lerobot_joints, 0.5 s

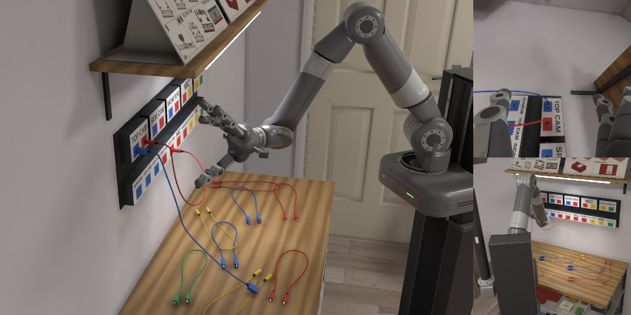R joints 23 29 1 123 -18 -87 43, 731 -78 1223, 94 32 7, -8 0 100, 152, tips 0 -91 177, 30 125 157, 0 91 178, -30 124 157. Torso joints 825. Base. Camera 1164 1232 1852, -34 -84 -42, -93 37 1
{"j1.pos": 23.2, "j2.pos": 29.1, "j3.pos": 1.1, "j4.pos": 122.7, "j5.pos": -18.2, "j6.pos": -86.7, "j7.pos": 42.7, "grip.pos": 100, "thumb_x.pos": 0.0, "thumb_y.pos": -91.2, "thumb_z.pos": 176.5, "index_x.pos": 30.3, "index_y.pos": 124.8, "index_z.pos": 156.9, "middle_x.pos": 0.0, "middle_y.pos": 91.1, "middle_z.pos": 178.4, "ring_x.pos": -30.3, "ring_y.pos": 124.5, "ring_z.pos": 156.9, "t1.pos": 825.5, "forward.pos": 0.0, "left.pos": 0.0, "turn_left.pos": 0.0}

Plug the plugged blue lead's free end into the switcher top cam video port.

{"j1.pos": 16.2, "j2.pos": 26.8, "j3.pos": -7.1, "j4.pos": 124.1, "j5.pos": -24.8, "j6.pos": -79.3, "j7.pos": 27.8, "grip.pos": 82, "thumb_x.pos": 0.0, "thumb_y.pos": -75.1, "thumb_z.pos": 175.7, "index_x.pos": 30.3, "index_y.pos": 125.0, "index_z.pos": 156.8, "middle_x.pos": 0.0, "middle_y.pos": 69.8, "middle_z.pos": 177.9, "ring_x.pos": -30.3, "ring_y.pos": 124.1, "ring_z.pos": 157.3, "t1.pos": 825.9, "forward.pos": -0.1, "left.pos": 0.0, "turn_left.pos": 0.0}
